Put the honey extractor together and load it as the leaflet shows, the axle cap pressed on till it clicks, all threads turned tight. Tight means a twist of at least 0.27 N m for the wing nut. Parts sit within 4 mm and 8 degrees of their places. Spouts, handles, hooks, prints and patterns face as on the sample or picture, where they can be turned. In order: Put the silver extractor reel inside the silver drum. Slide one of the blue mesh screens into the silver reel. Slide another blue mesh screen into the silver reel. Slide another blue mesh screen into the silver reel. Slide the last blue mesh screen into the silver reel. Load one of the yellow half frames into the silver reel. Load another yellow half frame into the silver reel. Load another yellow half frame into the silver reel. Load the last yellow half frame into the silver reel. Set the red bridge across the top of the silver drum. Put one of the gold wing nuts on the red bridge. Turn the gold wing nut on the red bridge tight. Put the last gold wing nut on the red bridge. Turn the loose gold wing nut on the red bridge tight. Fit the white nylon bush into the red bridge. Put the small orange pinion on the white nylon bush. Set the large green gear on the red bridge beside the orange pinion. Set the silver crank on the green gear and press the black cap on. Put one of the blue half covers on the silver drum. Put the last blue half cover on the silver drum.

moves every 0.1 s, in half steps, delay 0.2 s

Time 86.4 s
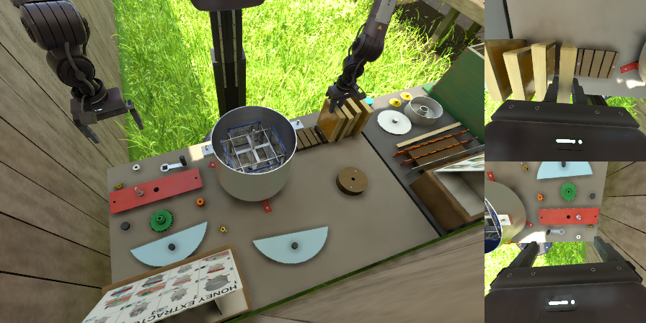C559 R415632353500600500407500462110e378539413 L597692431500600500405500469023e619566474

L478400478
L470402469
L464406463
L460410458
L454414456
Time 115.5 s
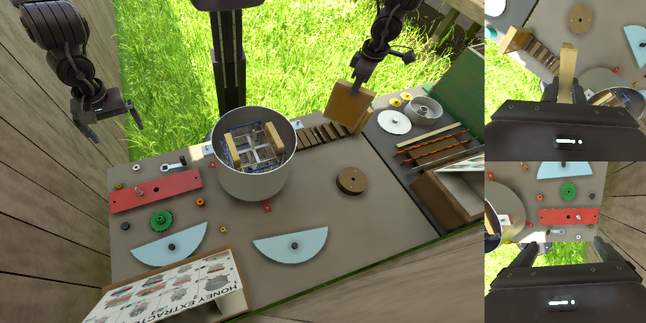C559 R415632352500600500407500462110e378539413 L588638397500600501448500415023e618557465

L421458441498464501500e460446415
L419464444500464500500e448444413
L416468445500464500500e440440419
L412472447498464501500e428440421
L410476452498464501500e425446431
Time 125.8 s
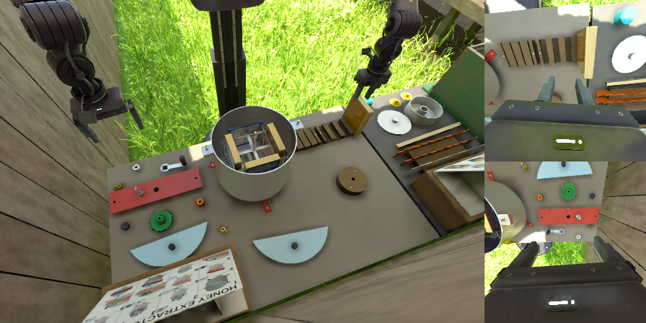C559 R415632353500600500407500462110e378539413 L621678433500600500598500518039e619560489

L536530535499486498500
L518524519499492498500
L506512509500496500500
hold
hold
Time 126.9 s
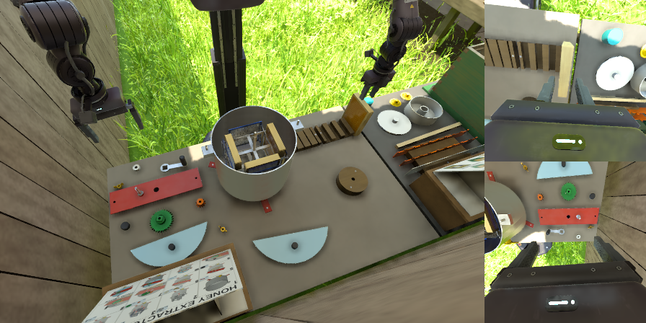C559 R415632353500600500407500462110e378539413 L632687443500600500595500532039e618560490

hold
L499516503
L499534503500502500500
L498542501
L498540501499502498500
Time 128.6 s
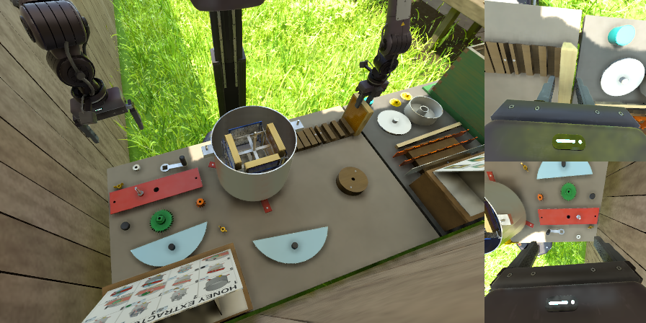C559 R415632353500600500407500462110e378539413 L632699443500600500595500530034e619564480

hold
hold
L498472501
L498448501
L497442499
L491444499500502500500
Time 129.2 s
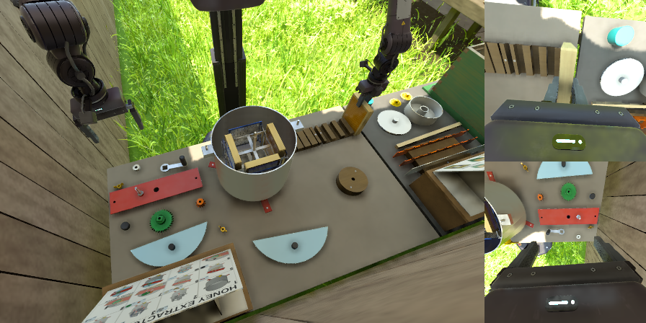C559 R415632353500600500407500462110e378539413 L632697443500600500595500530023e619563482

L474442489500508500500
L455440479500520500500
L438436469498536501500
L425434463499550503500
L419434464499558503500
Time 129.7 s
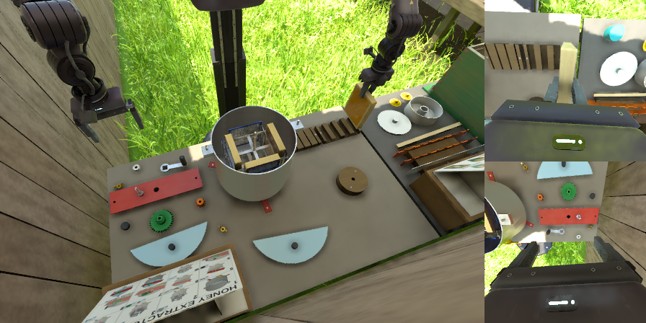C559 R415631353500600500407500462110e378539413 L627681441500600500597500523023e618558492

L419436464499562503500
L419440465501562502500
L419442465501562502500
L418442466499564503500
L418442466499564503500
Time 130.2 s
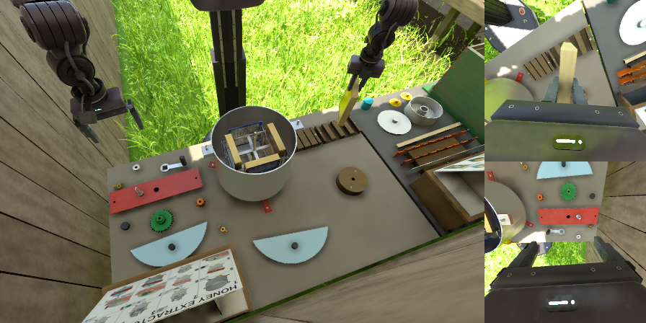C559 R415632353500600500407500462110e378539413 L606664430499600501595502468023e618557493

L416442467501562502500
L416440467501562502500
L414440468501560502500e502500418
L414442468501552502500e497490411
Re503500497 L415442469501538502500e488474406
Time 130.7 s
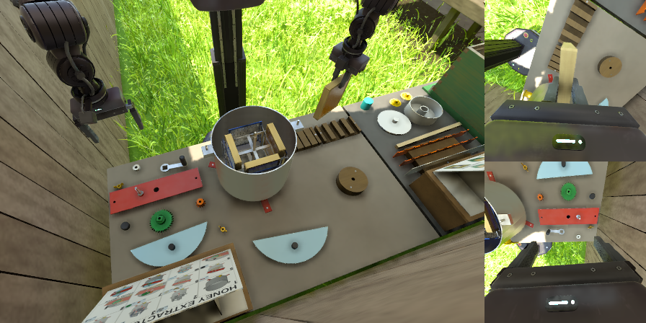C559 R415632353500600500407500462110e378539413 L583648421498600503559504419023e619559480

L415444471500522500500e482458406
L415444471500510500500e470442404
L413442472e461434408
L411442471498500501500e448424413
L409446472e439414423
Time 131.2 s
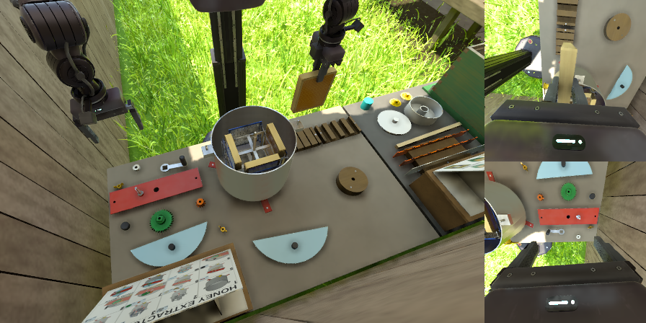C559 R415632353500600500407500462110e378540413 L559633411498600505531505405023e615550454

L410446474e428412432
L410448474e421420441
L406454475e412430447
L404462476e414448451
L408478479e422474449
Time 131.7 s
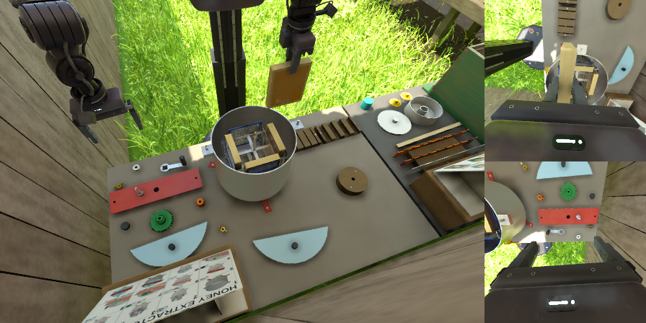C559 R415632353500600500407500462110e378539413 L534619403499600504531505405023e597527434

L418494483e429494451
L435518489e439510455
L452540493e451524459
L471564497
L483580500
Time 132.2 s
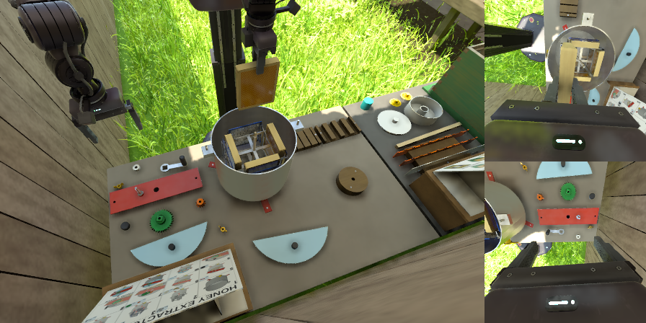C559 R414632353500600500407500462110e378539413 L511615398499600504531504405023e576521421

L493574503
L500556504
L502536506
L502520506
L502506506
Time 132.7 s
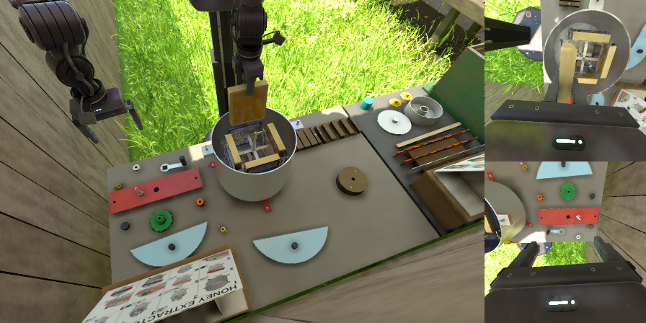C559 R414632352500600500407500462110e378539413 L504635396498600504531504405023e570532413

L501500504
hold
hold
hold
hold
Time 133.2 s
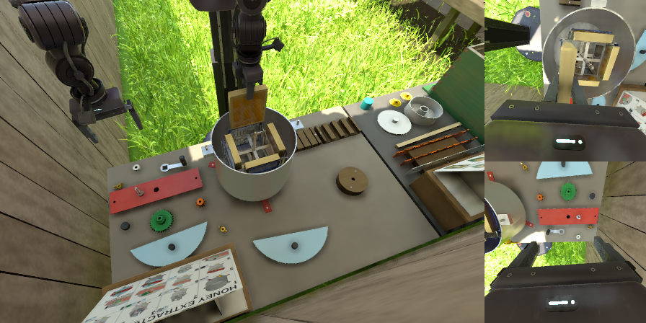C559 R414632353500600500407500462110e378539413 L504638397498600504531504405023e569534412

L503496503
L506496504
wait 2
L501496504
hold
L501502504
L500518504500498500500
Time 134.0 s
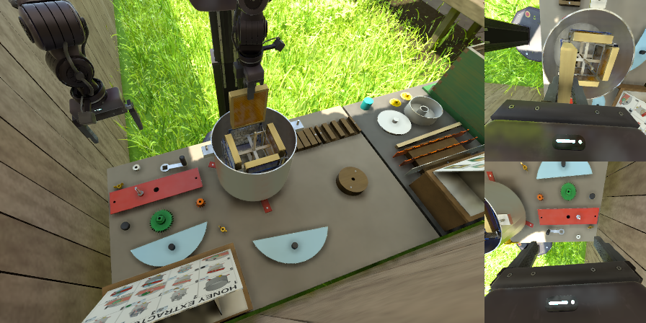C559 R414632353500600500407500462110e378539413 L505638397498600504531504405023e570534412

L499532507
L500542506
L501542504
L500536504
L501528504
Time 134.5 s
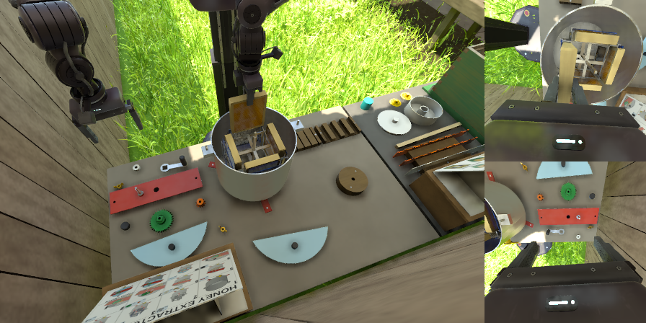C559 R414632353500600500407500462110e378539413 L504645397498600504532504405023e568538410

L501520504
L500514506
L501512504
L503510503
L501504504
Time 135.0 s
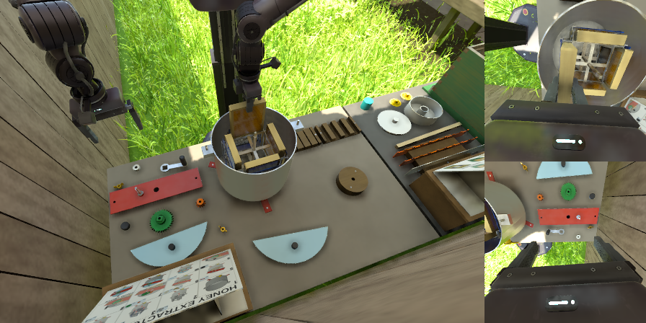C559 R414632353500600500407500462110e378539413 L504654398498600504531504405023e567544408

hold
hold
hold
L501516504
L501538504
L501552504e484530491
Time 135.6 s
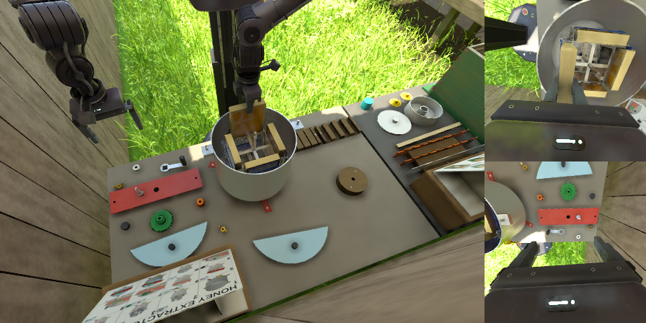C559 R414632353500600500407500462110e378539413 L504656398498600504532504405023e566545408

L501558504e477536492
L500560506e484542493
L500558506e490554496
L501548504e498556501
L502538506
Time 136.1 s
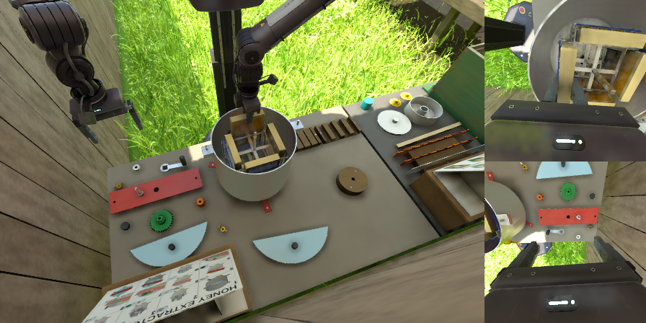C559 R414632352500600500407500462110e378539413 L504671398498600504532504405023e563555406

L501524504
L501516504
hold
L501498504
hold
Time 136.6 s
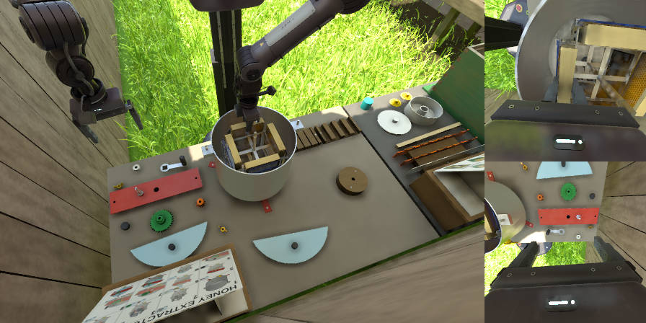C559 R414632353500600500407500462110e378539413 L504681399498600504531504405023e562564406

L501498504
hold
hold
L501500502500500500516
hold
hold
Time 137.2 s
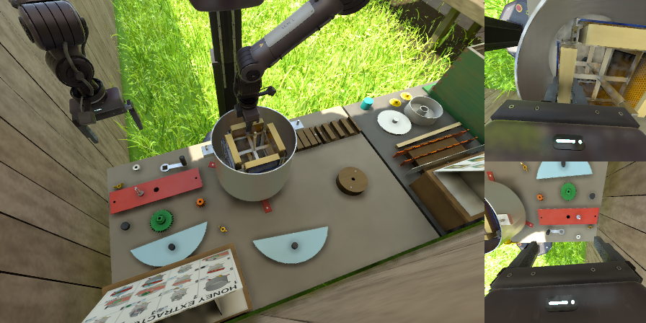C559 R414632353500600500407500462110e378539413 L504681399498600504531504405023e562565406

hold
hold
hold
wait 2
L503474501
L503448501
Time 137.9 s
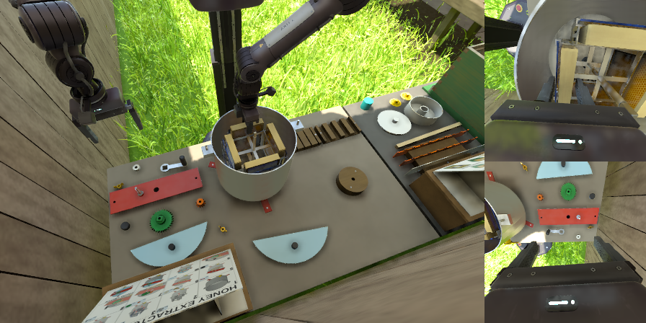C559 R414632353500600500407500462110e378539413 L504682399498600504531504405039e562565406

L504432500
Re506500493 L508424499e517450504
L520418492e525444509
L535416484e539442517
L554422472e544446523
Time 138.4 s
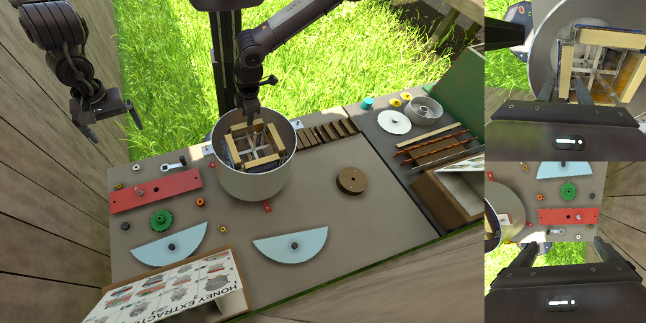C559 R414632353500600500407500462110e378539413 L504668398498600504532504405039e566556407

L569434464499500498500
L579446460
L584454456498500501500
L589462454
L591468453499500498500e533476530
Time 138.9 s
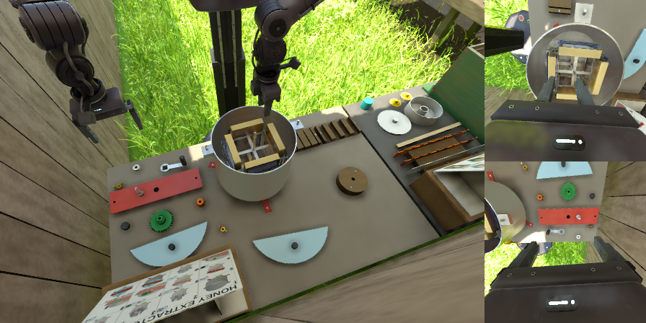C559 R414632353500600500407500462110e378539413 L520648389499600503531504405039e579541414

L590472451e525480525
L588476452497500499500e522488522
L590480451e520496518
L592482450e520510513
L593484452e513514506
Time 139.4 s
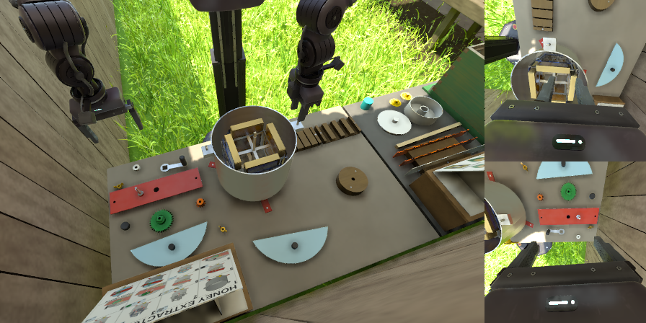C559 R414632353500600500407500462110e378539413 L544639375499600502531502405039e590536423

L592484450499500498500e502506499
L591482448497500497500e493500494
L588482452e487500488
L582484457e485508484
L571486463e484516481
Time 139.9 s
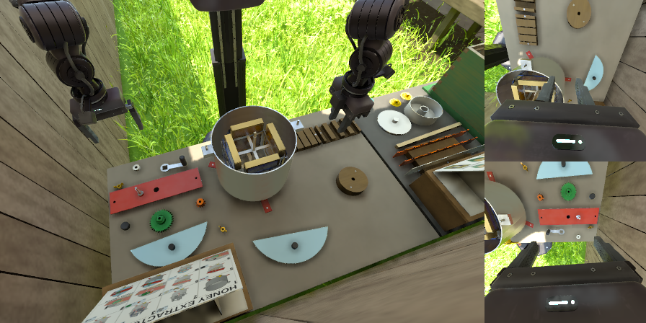C559 R415632353500600500407500462110e378539413 L570635360500600501531501405039e594537426

L552490473e484518481
L532492483
L515496494
L503498503
hold
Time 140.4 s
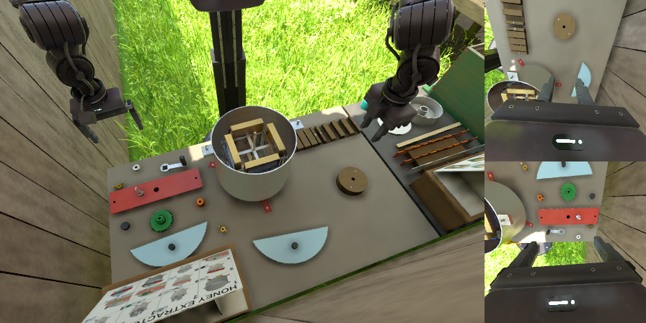C559 R415632353500600500407500462110e378539413 L587632351500600501531501405039e591539423

hold
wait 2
L499500503
hold
L500500504
hold
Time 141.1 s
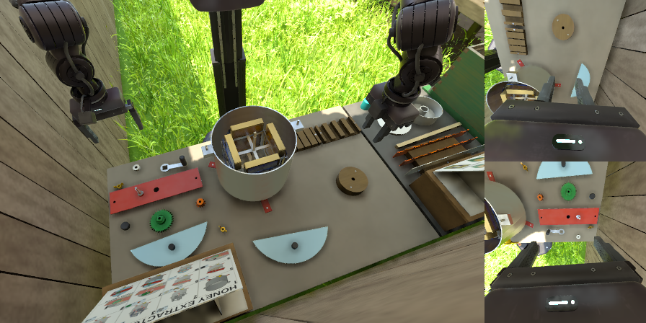C559 R415632353500600500407500462110e378539413 L587631350500600500531500405039e591539422

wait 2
R501502504 L500502504
R501514504e506514493 L500514504e493518494
R501528502e506530493 L500530504e493534494
R499540503e506540493 L501542504e493546492
R501550502e507544491 L501550502e493550492
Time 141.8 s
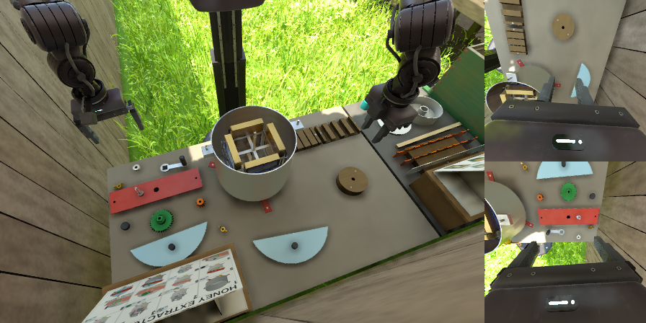C559 R415633353500600500407500462110e378541413 L587633351500600500531500405039e591541423

R501546502e506542493 L499546503e493548492
R499540503e506540493 L501540502e493546494
R500536504e504538494 L501534504e493542494
R501534504e506536493 L500534506e493540494
R501534504e506538493 L500536504e493542494
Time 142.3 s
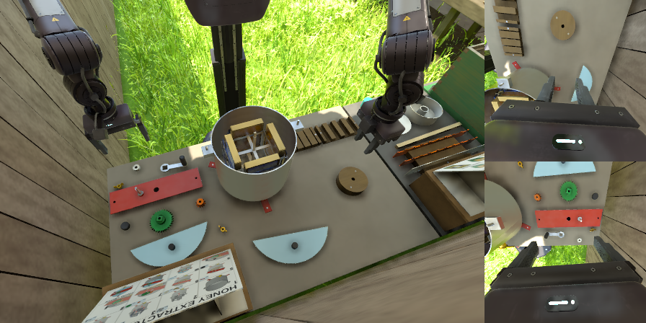C559 R415646352500600500407500462110e378552413 L587646350500600500531500405039e591553422

R501536504e506538493 L501536502e493542494
R501534502e506536493 L501534502e493540494
R501524502e505532496 L499526503e493534494
R500510504e505520496 L500512504e492522497
R500500504
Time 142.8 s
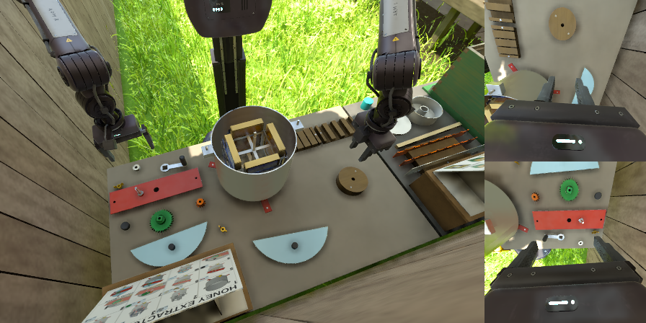C559 R415656353500600500407500462110e378563413 L587656350500600500531500405039e591563422

hold
hold
hold
R497522503500488500500
R496546506500476500500
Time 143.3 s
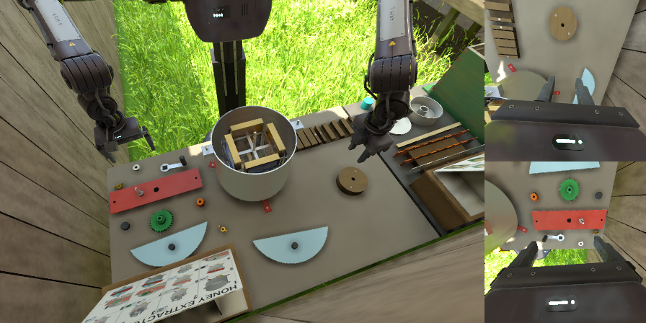C559 R415658353500600500407500462110e378565413 L587658351500600500531500405039e591565423

R492566507500462500500e502532488
R488580509500450500500e501546487
R488588509500442500500e498552490
R490588508497438499500e506550487
R489588511497436499500e504546490
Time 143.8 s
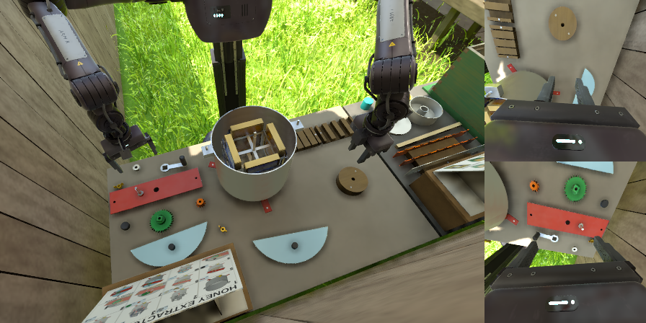C559 R413672354500600501422500438110e377572412 L587658351500600500531500405039e591566422

R489586511500436500500e513542484 Le493502492
R488584509500438500500e518542480
R493586509498438501500e520542481
R493588509498436501500e523542482
R494588507499438498500e529546480
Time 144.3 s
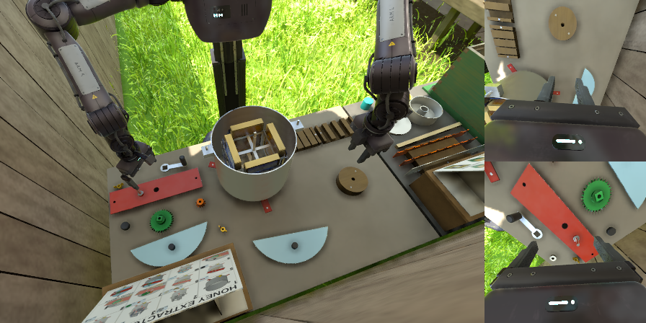C559 R410697356500600501471501404110e379585409 L587658351500600500531500405039e591566423

R496582506499446498500e529548482
R499570503498456501500e533540480
R501550502498472501500
R501528502498484501500
R499510503
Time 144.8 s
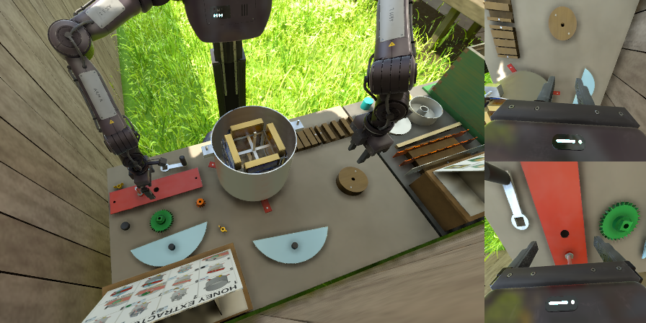C559 R408721357500600500525500403110e386596404 L587658350500600500531500405039e591566423

R501500502500498500500
R501498502
hold
hold
hold
hold
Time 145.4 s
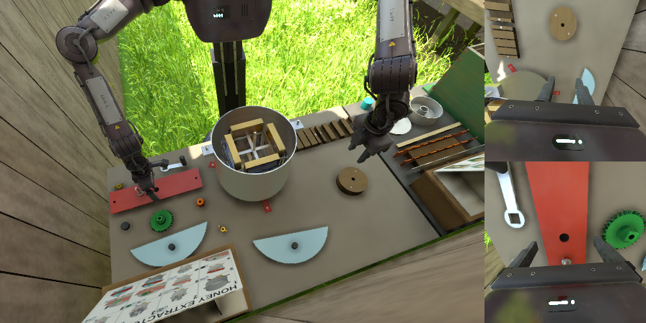C559 R408725357500600500532500405110e388599403 L587658351500600500531500405039e591566423

R499498503
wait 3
R499514503
R500528504e514532499
R502534506
R499534503
R501528502
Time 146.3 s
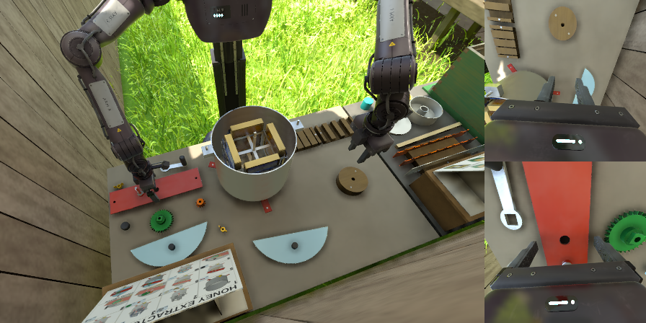C559 R408729357500600500532500405110e389602403 L587658351500600500531500405039e591566423

R501520504
R501510502
hold
hold
hold
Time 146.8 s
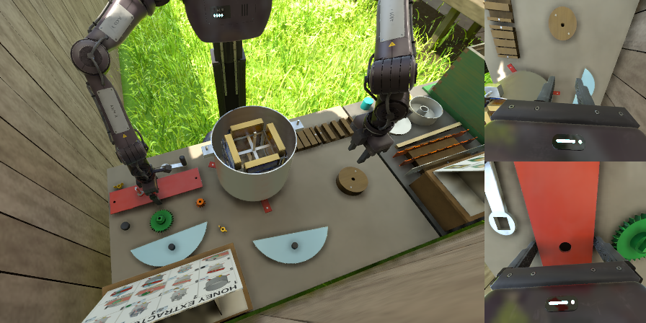C559 R408736357500600500532500405110e392607403 L587658351500600500531500405039e591566422

R499496503500500500460
R499498503500500500460
R501498502500500500460
hold
R501498502498500501460
R501498502498500501490
R501498502500500500490
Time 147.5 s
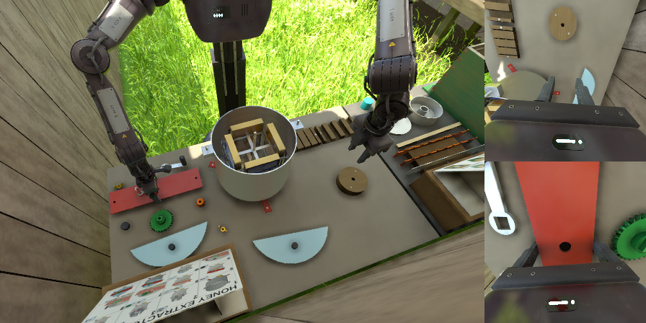C559 R408735357500600500532500405099e392607403 L587658351500600500531500405039e591566423

R501498502500500500490
hold
hold
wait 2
R501472502
R500444500
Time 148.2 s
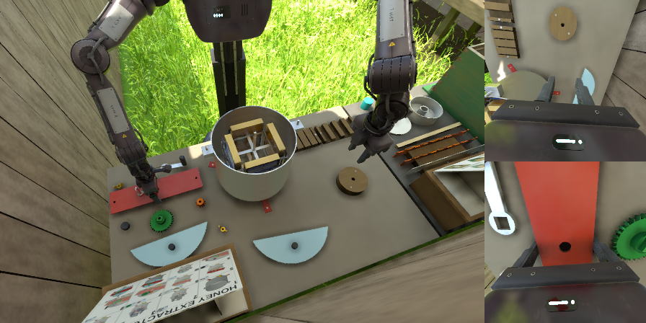C559 R408735357500600500532500405099e392607403 L587658351500600500531500405039e591566422

R499414498
R496390501
R498382501
R497386499
R497388499e475450519 Le493506492
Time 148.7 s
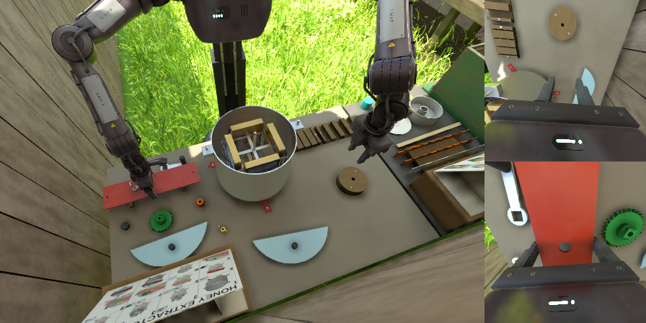C559 R407719357500600500532500405099e384597406 L587658350500600501531500405039e591565423

R499388498e478452520
R502388499e480460519
R507388501e485462517
R520390503
R533396506
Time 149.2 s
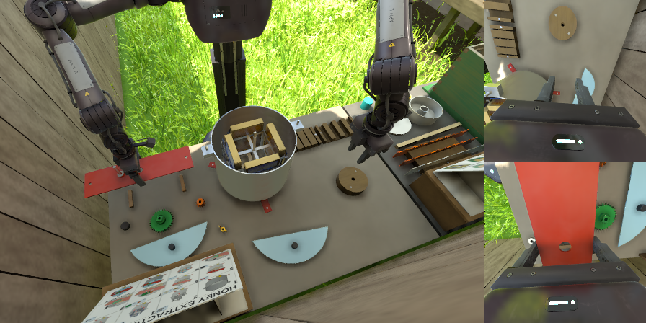C559 R406690357500600500532500405099e375584414 L587658350500600501531500405039e591566423

R551406510
R569418511e522466478
R585436518e532462468
R595448522e541460462
R600462525e546460460
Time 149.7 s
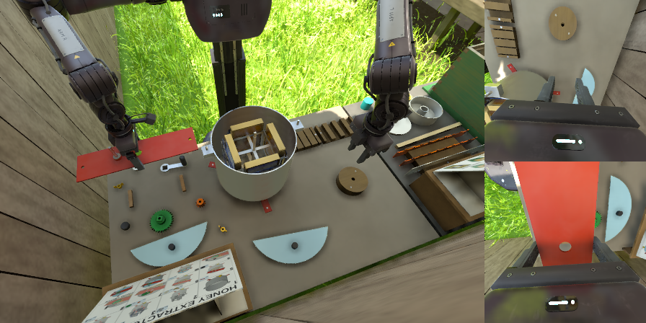C559 R417665358500600500531500405099e374575415 L587658350500600501531500405039e591566423

R603470526e556458456
R603476526e560462457
R602482528e564478455
R602486528e568490455
R604488528e571494457
